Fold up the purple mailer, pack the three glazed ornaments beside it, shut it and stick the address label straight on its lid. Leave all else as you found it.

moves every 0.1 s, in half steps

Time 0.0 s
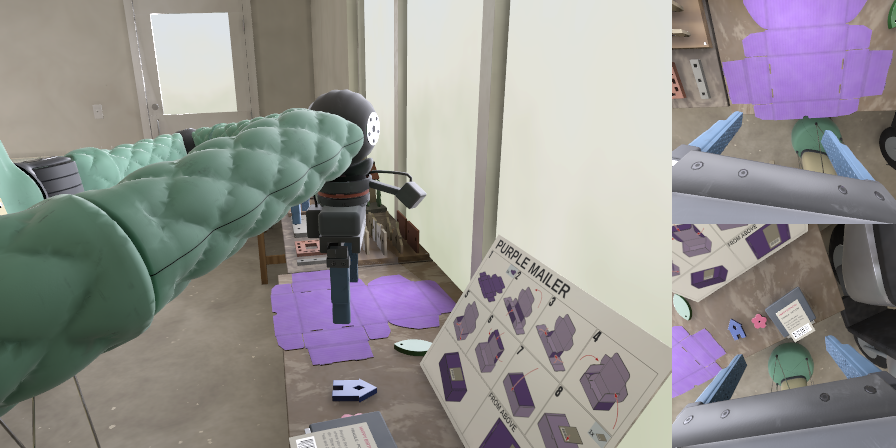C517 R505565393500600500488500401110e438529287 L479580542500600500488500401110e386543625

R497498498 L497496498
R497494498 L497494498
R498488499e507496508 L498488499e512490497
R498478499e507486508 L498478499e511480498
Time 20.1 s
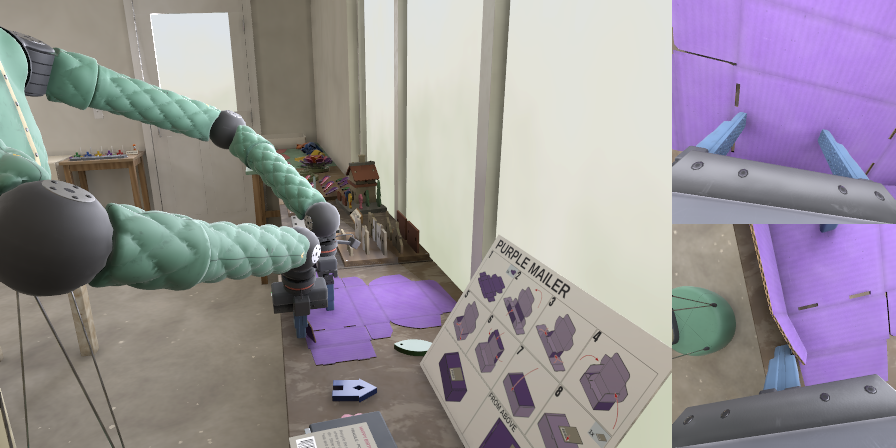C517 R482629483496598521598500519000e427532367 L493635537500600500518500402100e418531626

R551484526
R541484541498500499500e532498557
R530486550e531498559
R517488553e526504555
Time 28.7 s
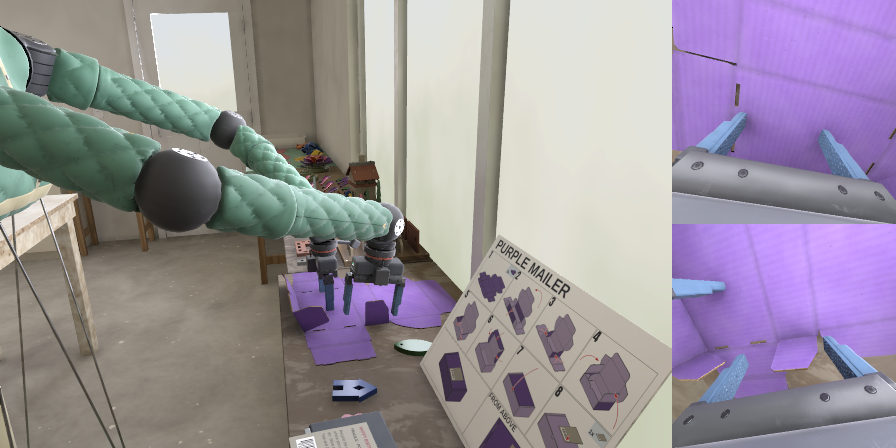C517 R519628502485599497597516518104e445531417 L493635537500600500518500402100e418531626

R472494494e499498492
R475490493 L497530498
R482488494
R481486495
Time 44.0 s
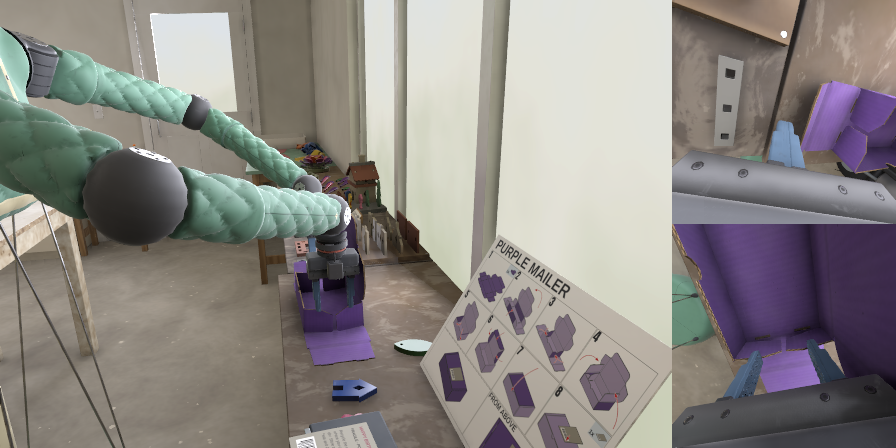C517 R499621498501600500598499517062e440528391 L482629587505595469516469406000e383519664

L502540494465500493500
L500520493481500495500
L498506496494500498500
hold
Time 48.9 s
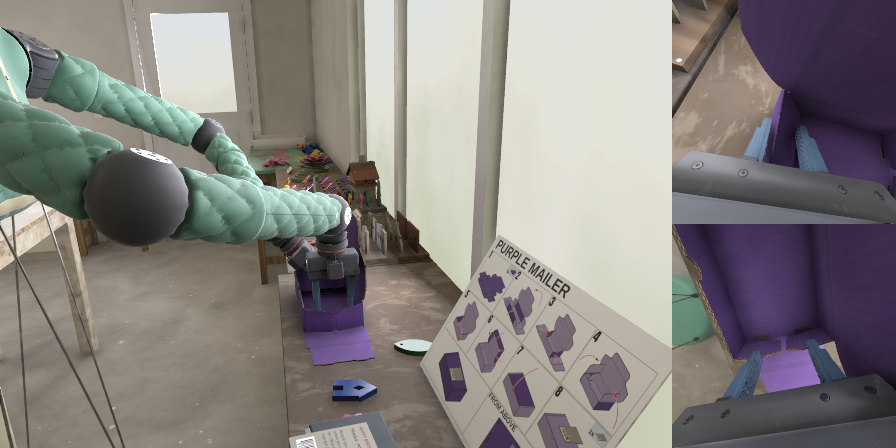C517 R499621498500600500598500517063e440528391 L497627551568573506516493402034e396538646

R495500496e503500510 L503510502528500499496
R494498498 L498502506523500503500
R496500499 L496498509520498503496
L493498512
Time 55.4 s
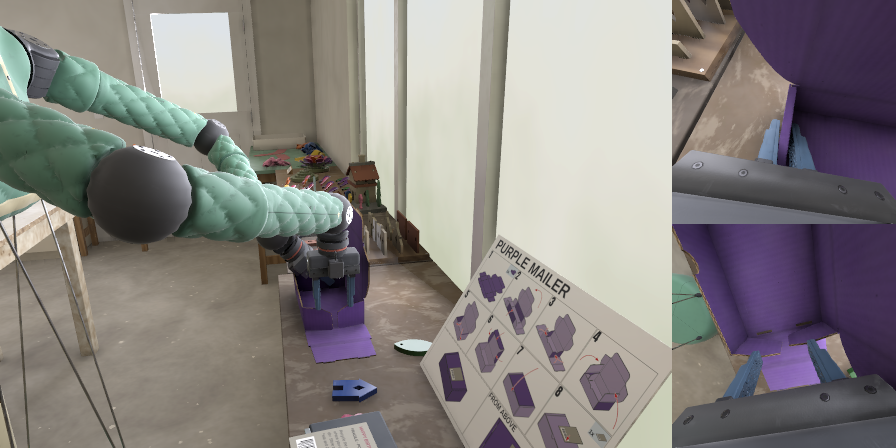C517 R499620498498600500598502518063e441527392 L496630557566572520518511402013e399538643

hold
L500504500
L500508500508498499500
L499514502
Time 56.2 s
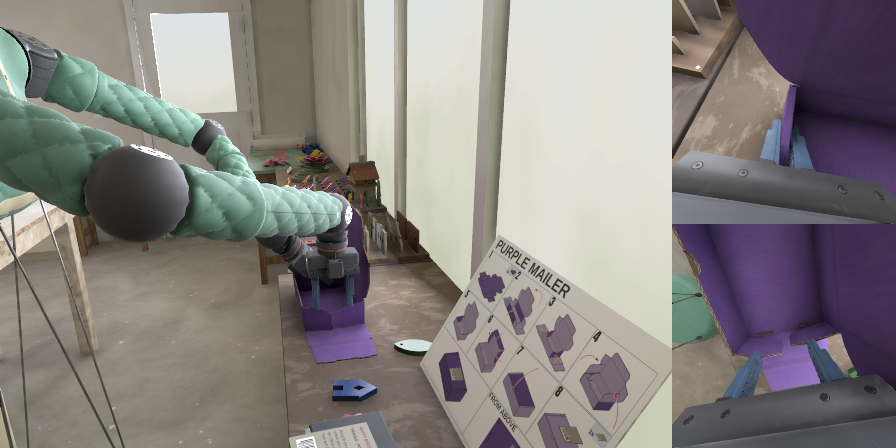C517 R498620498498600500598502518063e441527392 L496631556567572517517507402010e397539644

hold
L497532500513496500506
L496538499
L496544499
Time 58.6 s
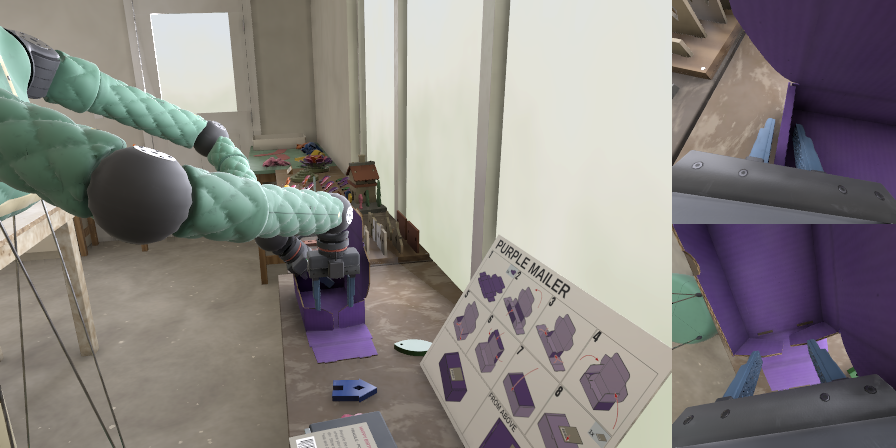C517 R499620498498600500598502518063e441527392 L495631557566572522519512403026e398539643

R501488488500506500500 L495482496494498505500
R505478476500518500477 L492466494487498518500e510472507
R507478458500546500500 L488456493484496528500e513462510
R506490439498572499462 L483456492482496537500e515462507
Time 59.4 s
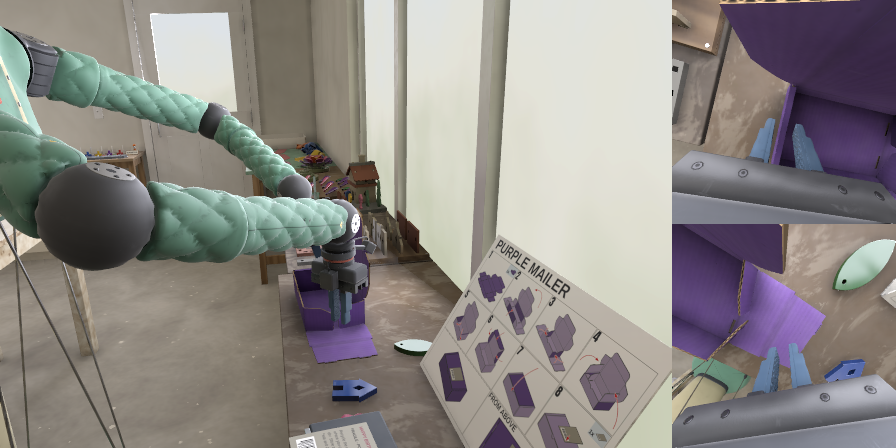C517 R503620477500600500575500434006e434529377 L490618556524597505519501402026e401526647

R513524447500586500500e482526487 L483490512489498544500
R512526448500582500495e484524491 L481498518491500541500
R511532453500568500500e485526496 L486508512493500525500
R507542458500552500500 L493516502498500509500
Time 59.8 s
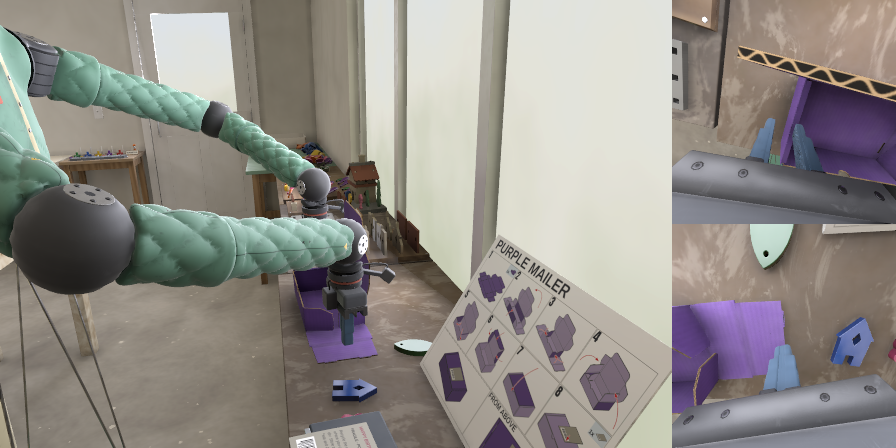C517 R506627467500600500528501404000e430534372 L487619559500600499520499402026e403524646

R505544471500528500500 L497518498
R501542483500510500500 L500516497
R498526493 L498516499
L497518500
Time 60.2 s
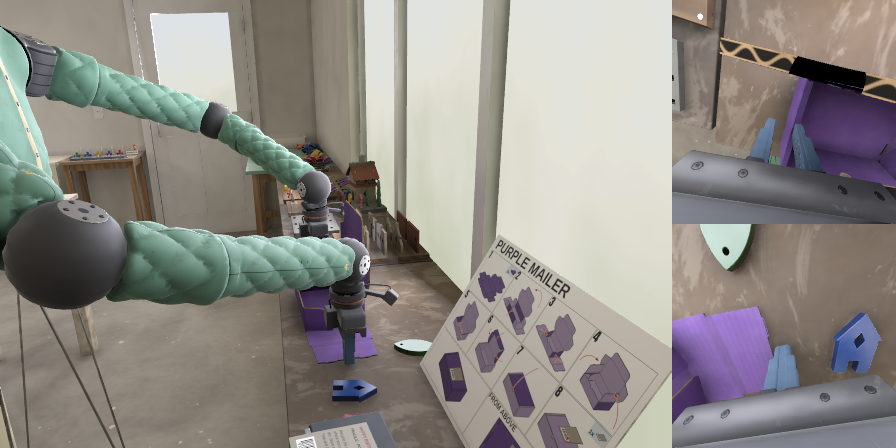C517 R506634464500600500519501402000e427538372 L487620558500600499520499402026e403525646

hold
hold
hold
R500504503
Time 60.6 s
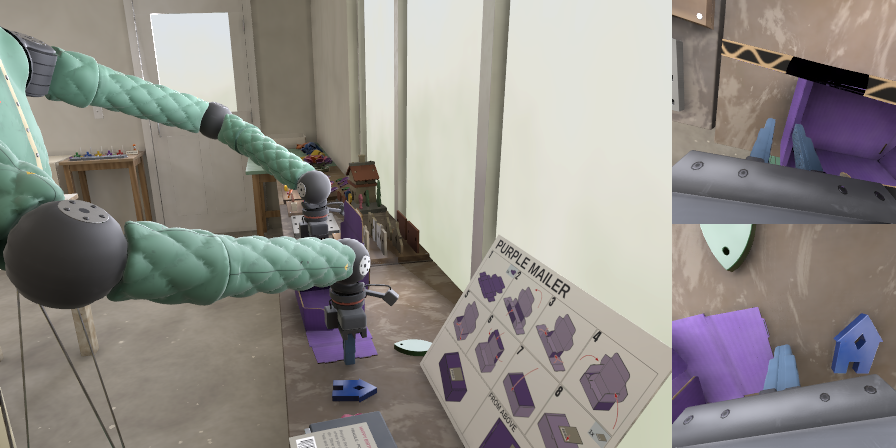C517 R506635464500600500519500402000e428538373 L487620558500600499520499402026e403525646

R500508507
R496506512498500499500
R495502516
R496502515
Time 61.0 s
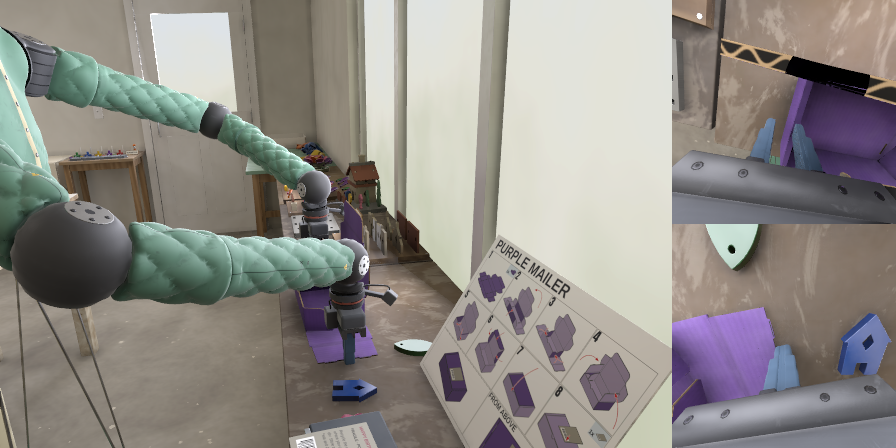C517 R506636466500600499519499402000e428539375 L487620558500600499520499402026e404525645

R496500509 L498518499
R497494508
R497486508
R496478509
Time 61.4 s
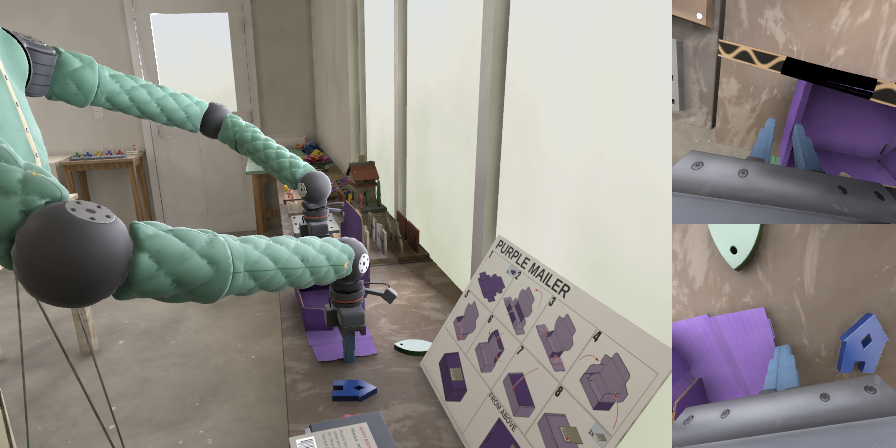C517 R506634466500600499519499402000e428539375 L487620558500600499520499402025e404525645

R496472512
R495470516
R495468519
R495468524e510490513
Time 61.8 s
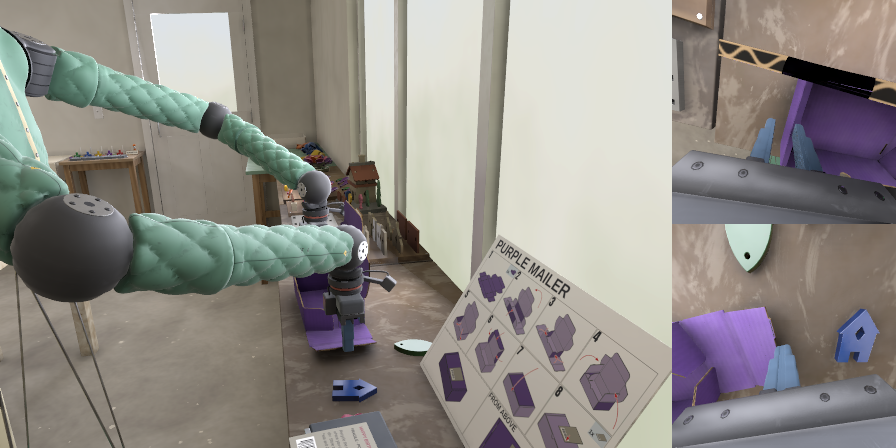C517 R506628468500600499519499402000e429537374 L487620558500600499520499402026e404525646

R492470527e513488515
R493472532
R491474538
R489480544
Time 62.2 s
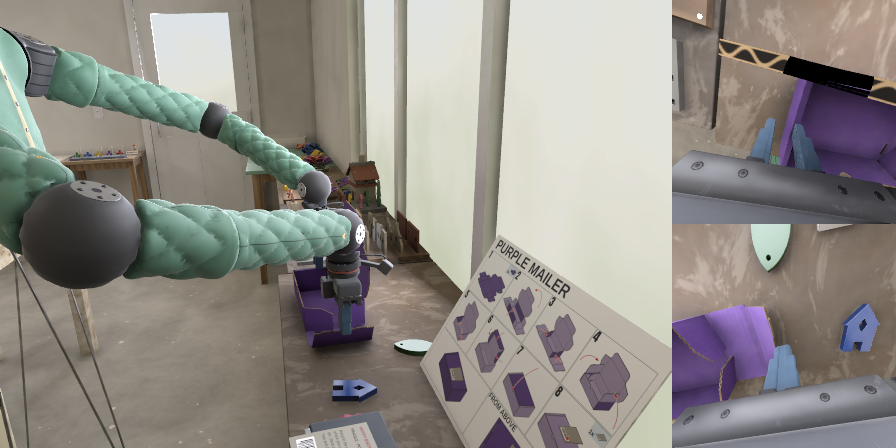C517 R504622473500600499519499402000e431534375 L487620558500600499520499402026e404525645

R489490547
R489496544
R491498531503500500500
R500496493507498500500
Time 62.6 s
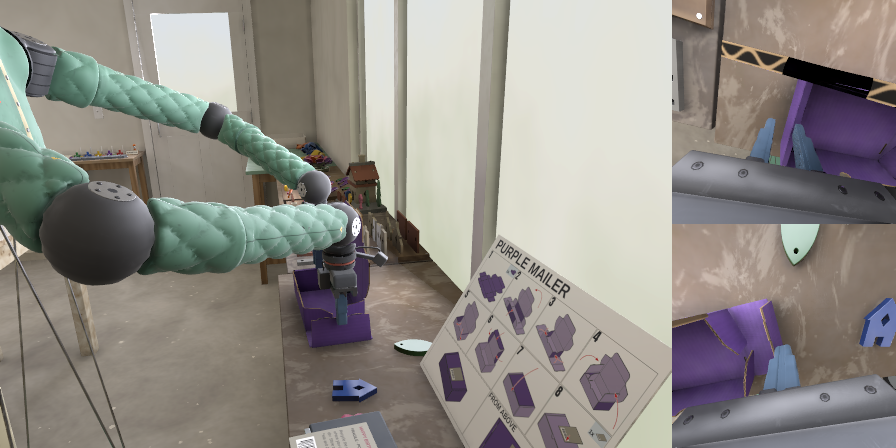C517 R503622481500600500519500402000e433535380 L487620558500600499520499402026e404525645

R509494449513498502500
R512502428522500504500e468506446
R511516430531502506500e463516447
R508534453537500508500
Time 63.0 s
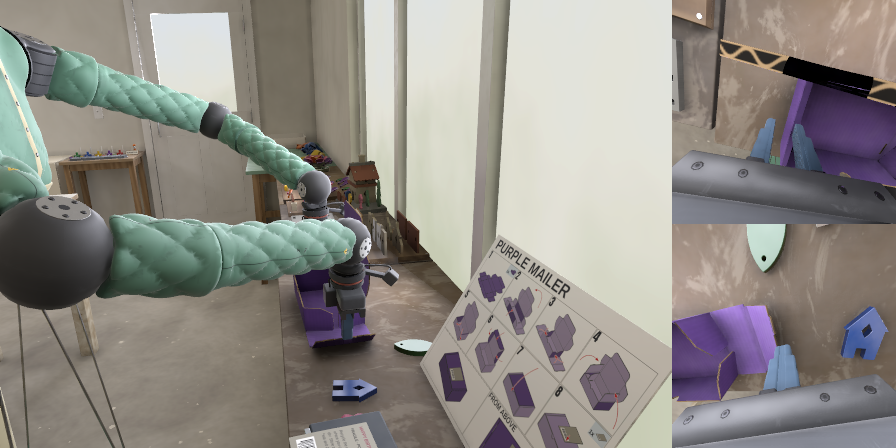C517 R505623469497599515519515403000e426536368 L487620558500600499520499402026e403525645

R505548474541500509500
R501548496540500507500
R498542503535500507500
R496522505522500504500
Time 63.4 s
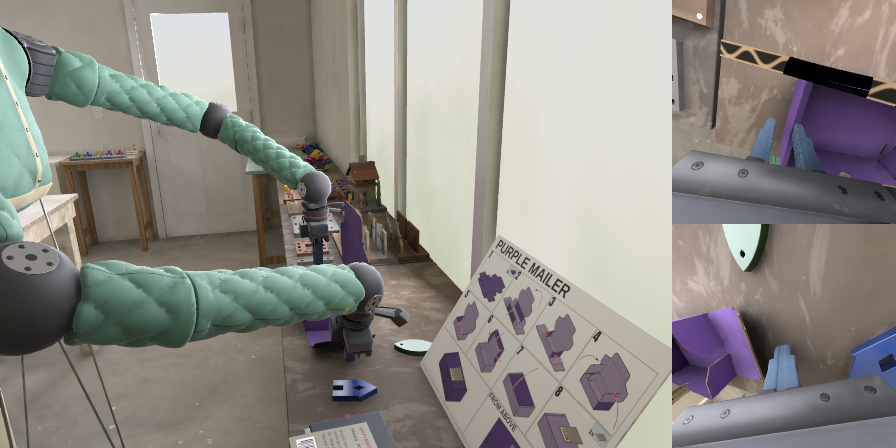C517 R506633466491590543518544412000e418547365 L487620558500600499520499402026e403525646

R499506502
R500498500501500498500
hold
R497498500
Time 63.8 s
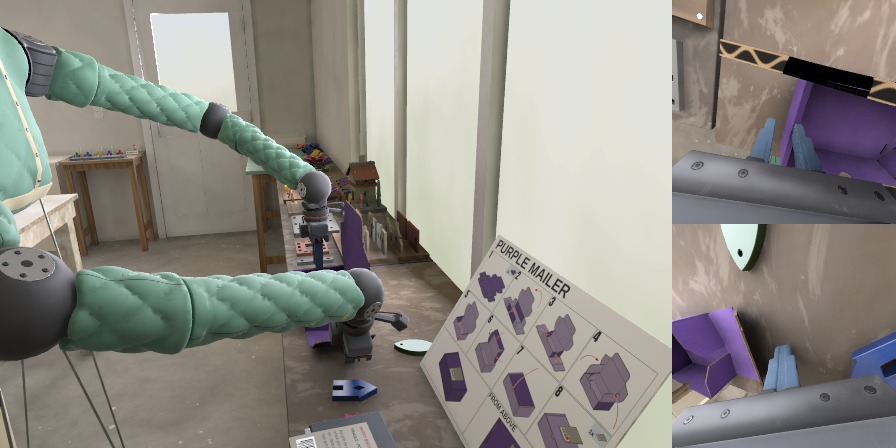C517 R506635466491588546518547413000e416549365 L487620558500600499520499402026e404525645

hold
hold
hold
R494498528500502500500
R486498555
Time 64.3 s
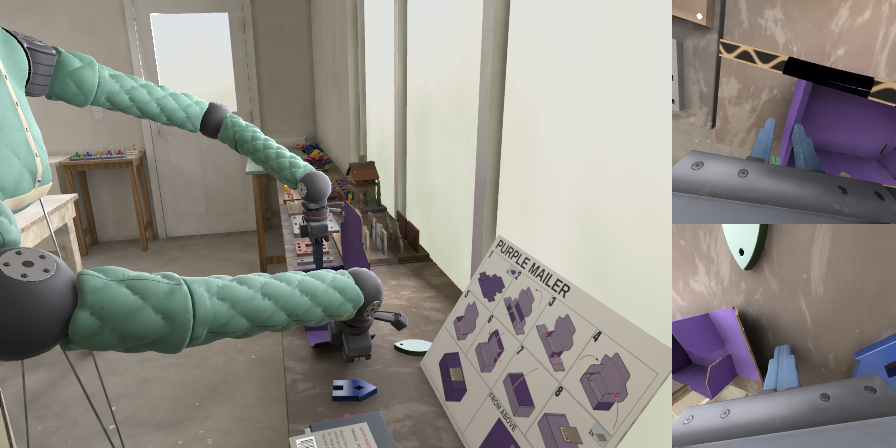C517 R505635469491588546517547413000e417549366 L487620558500600499520499402026e404525645

R484496561e519508537
R487494553e519504535
R493488535
R494482518502500501500
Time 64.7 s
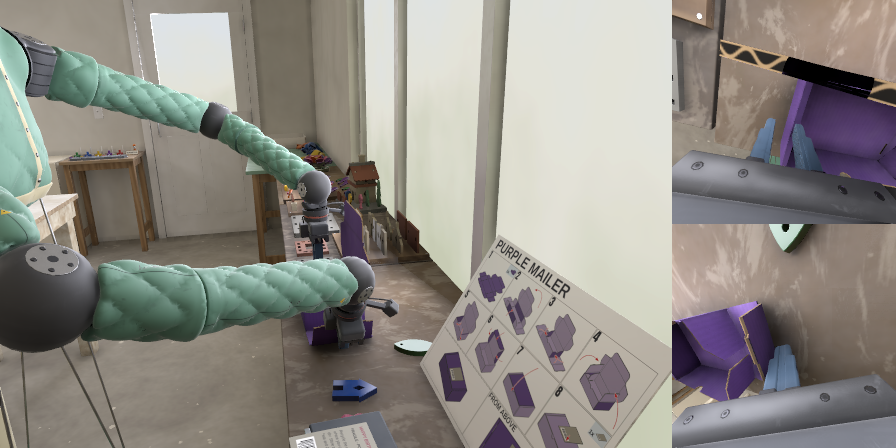C517 R503634480491588546517547413000e419550370 L487620558500600499520499402026e404525645

R496472512506500502500
R495466514512500501510
R495468516514500501509
R494468518515500504524
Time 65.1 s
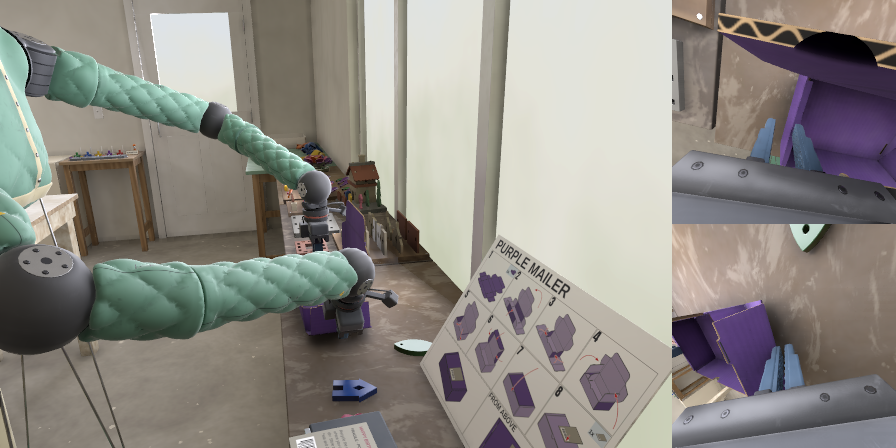C517 R503628481491586551516551416005e418550369 L487620558500600499520499402025e404525645

R493474522518500503500
R493480525520500503534
R493486530520498503500
R493490525518500503515
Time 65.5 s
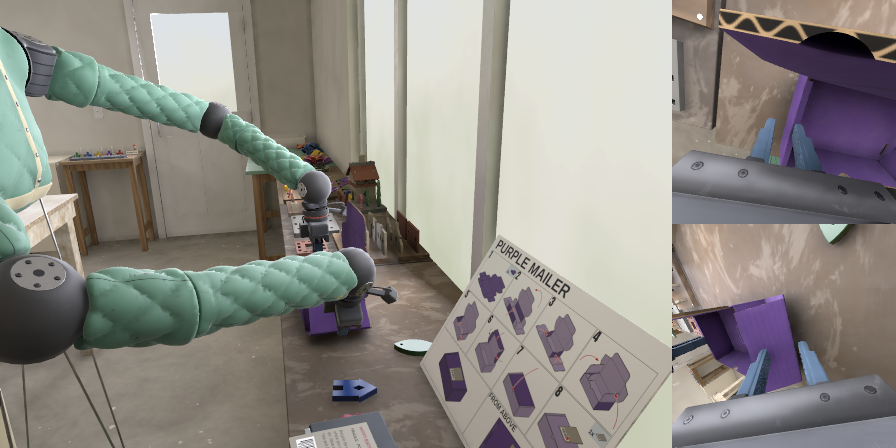C517 R502623486488577562515563424040e416553369 L487620558500600499520499402026e404525645

R493488530518500503500
R492486537515500504505e503516525
R489488544509500502500
R487488550503500500494
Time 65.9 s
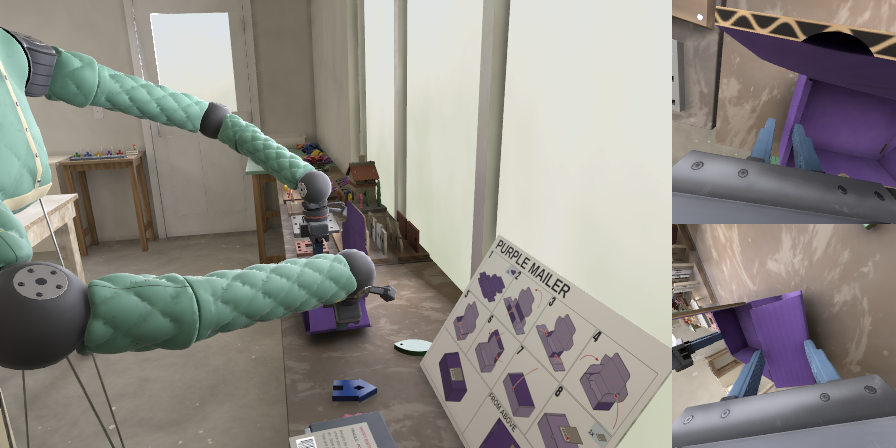C517 R501621492487571569513570430056e416555371 L488620558500600499520499402025e404525645

R485494556494500498500
R485506556484500498489
R484518553477498497500
R486526545475498496500
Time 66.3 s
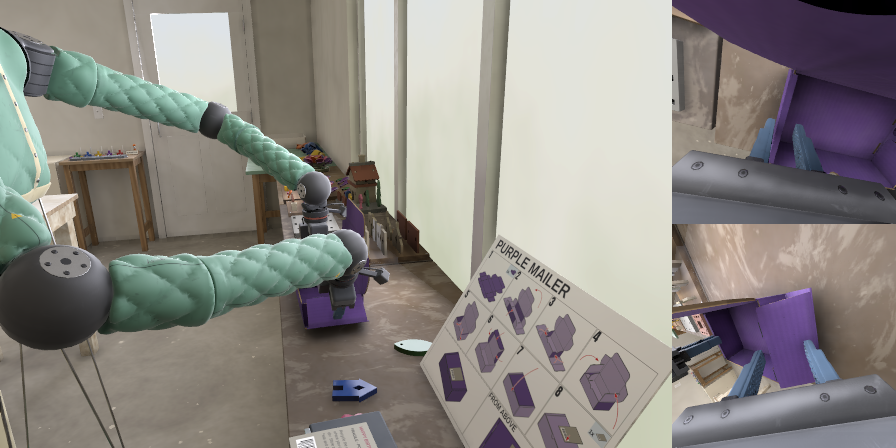C517 R499619499489579561514562423055e422552377 L487620558500600500520500402026e404526645

R495508519484500495500
hold
hold
hold
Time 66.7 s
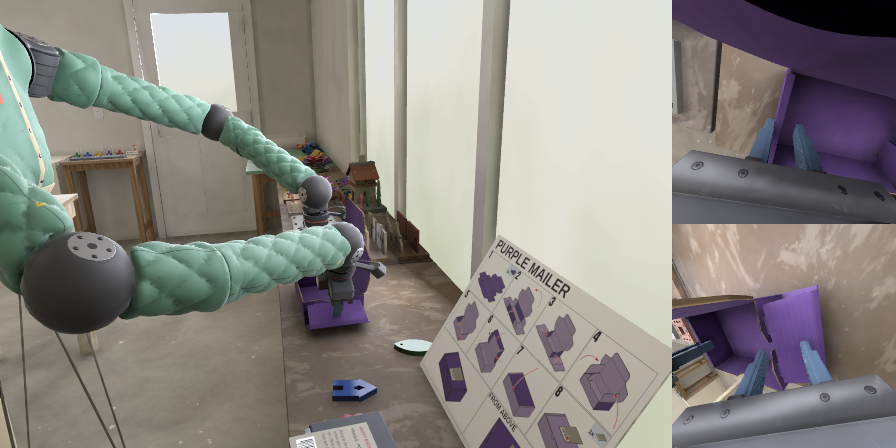C517 R499622503490585551516552416045e424549379 L487623559499600501520501402027e404526645

hold
R497500500502500501500
hold
R498496499502500501508 L501498498
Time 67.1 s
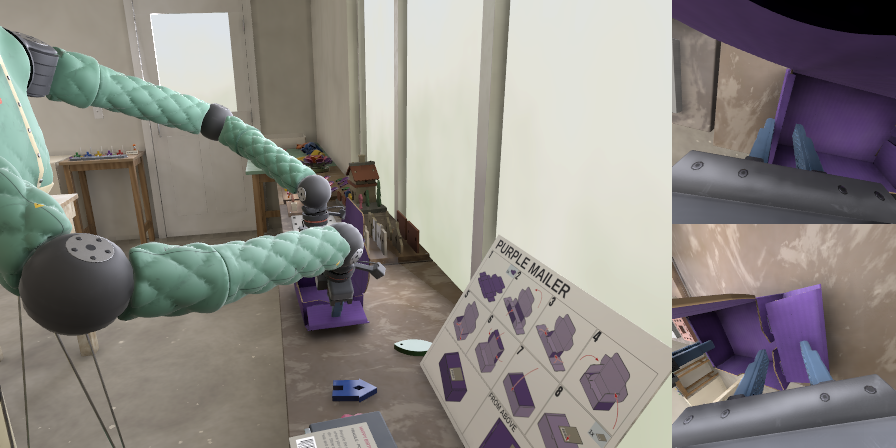C517 R498622504490585552516553417045e424550379 L487623559500600500520500402027e404526645

R502484491506500499500 L500504503
R505474481510502500522e496498492 L502514507498502499493
R504474468516502502500 L500524507
R506476459522500504513 L496528505
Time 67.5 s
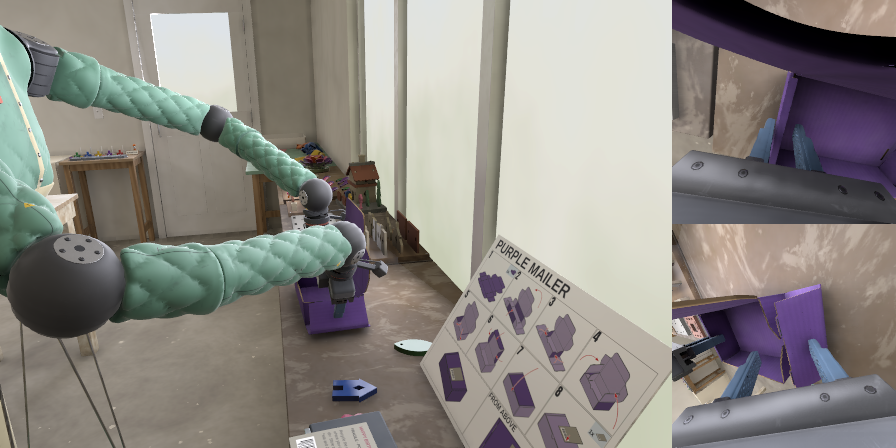C517 R499618500490581557515558420067e422549375 L488626560500600499519499402026e403527645

R506488452532498507500 L496522502
R508496453540500507500 L500510500
R506506459538502506500
R503510470534500505500 L498498499500500500494
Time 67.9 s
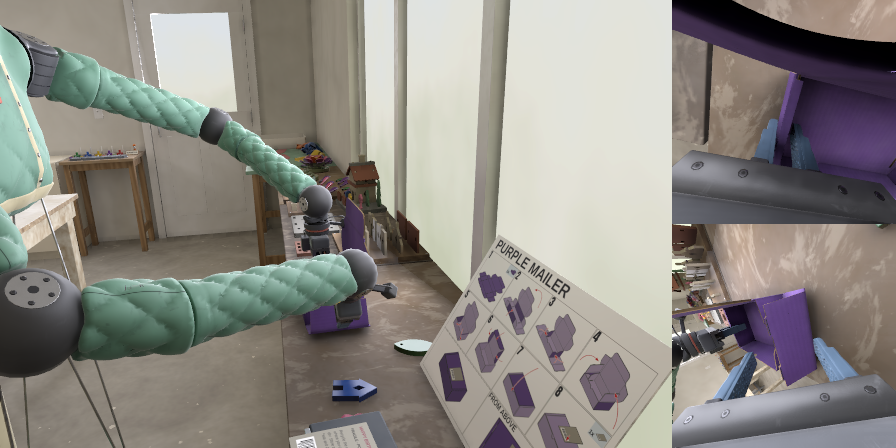C517 R501617491486563576512578438080e413558369 L488630561500600499519499402020e403529644

R501506486519500505500
R499502494506500502503 L497498500500500500495
L497502500
L497504500501500498497
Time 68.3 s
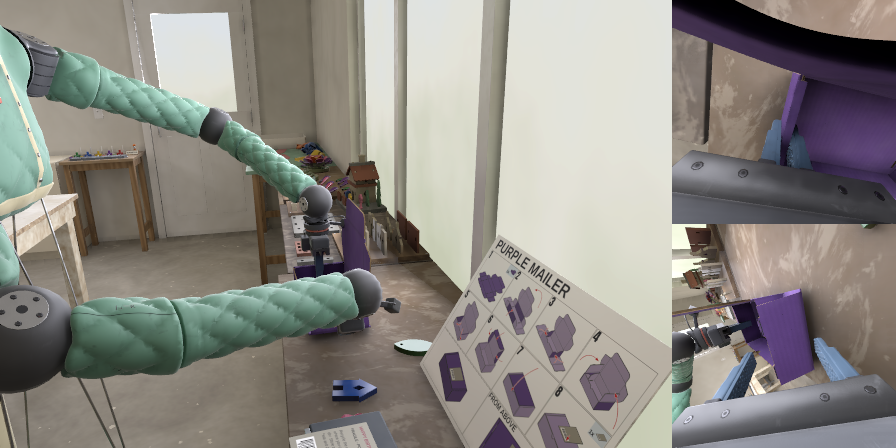C517 R502618489484556581510583445081e410561370 L488630561500600499519499402009e403529644

L498506499
L498508499
L498508499500500500500
hold
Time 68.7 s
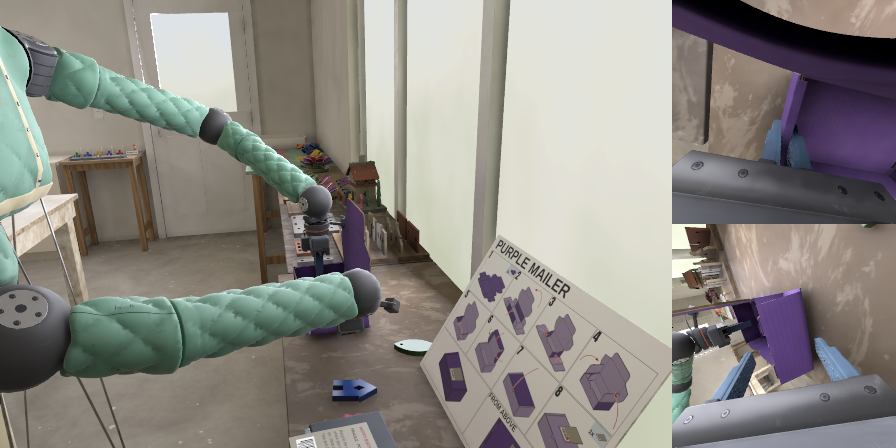C517 R501618489484556581511583445083e410561370 L488630561500600500519500402009e403529644

hold
R497518518496500499500
R495536534494500498500e520508540
R494528538492500497500
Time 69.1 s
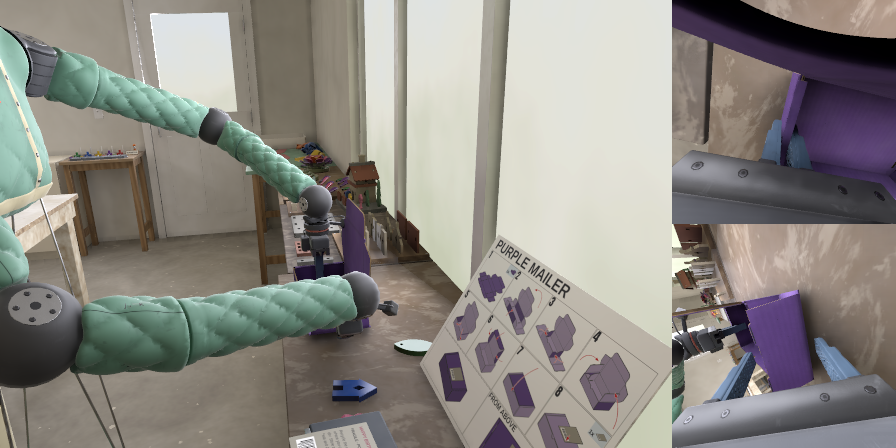C517 R501624493485559580511581443083e411562373 L488630561500600500519500402009e403529644

R494512531491500498500
R495502524
R495496514497500500500
R496486509496500499500
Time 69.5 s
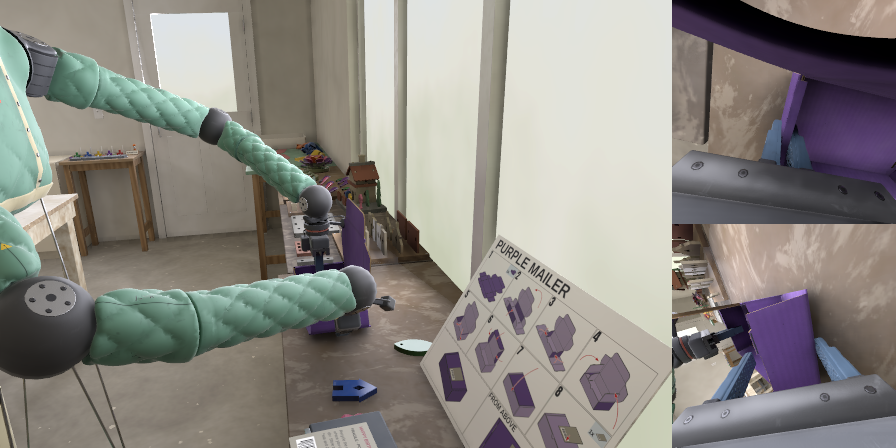C517 R500624498485561577511579440083e414562376 L488630561500600500519500402009e403529644

R496478512494500498500
R495472516494500498500
R494472521498500499497
R493474525
